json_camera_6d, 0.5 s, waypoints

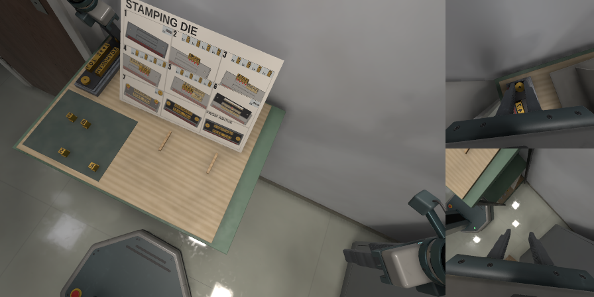R 290 215 500, -11 33 94, 98 -13 16, 50. L -344 -367 797, 7 11 99, 82 55 -12, 23. Base. Camera 717, 10 -34 -94
{"right": {"position": [0.290, 0.215, 0.500], "rotation": [-0.179, -0.934, 0.311, 0.978, -0.135, 0.159], "gripper": 0.050}, "left": {"position": [-0.344, -0.367, 0.797], "rotation": [0.561, -0.826, 0.050, 0.825, 0.554, -0.116], "gripper": 0.023}, "base": [0.000, 0.000, 0.000]}

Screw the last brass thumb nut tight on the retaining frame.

{"right": {"position": [0.291, 0.216, 0.501], "rotation": [-0.179, -0.934, 0.311, 0.978, -0.134, 0.159], "gripper": 0.050}, "left": {"position": [-0.345, -0.367, 0.797], "rotation": [0.855, -0.517, -0.038, 0.492, 0.833, -0.253], "gripper": 0.038}, "base": [0.000, 0.000, 0.000]}
